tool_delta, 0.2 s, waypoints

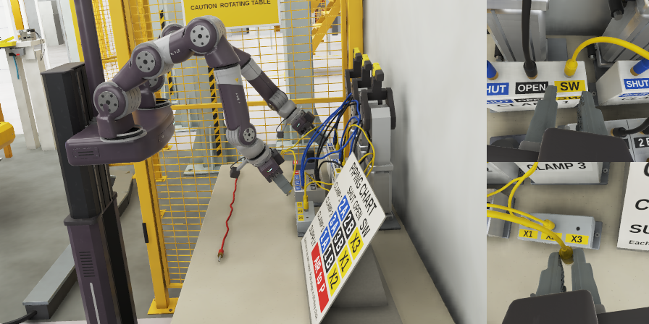R 75 544 1399, 50 82 28, 24 19 -95, 13. L 245 546 1823, 69 70 -20, -28 -1 -96, 25. Base. Camera 702, -3 31 95, 100 8 0

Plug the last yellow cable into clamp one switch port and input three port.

R494502526491504494487 L491501452500486500500 B500500500
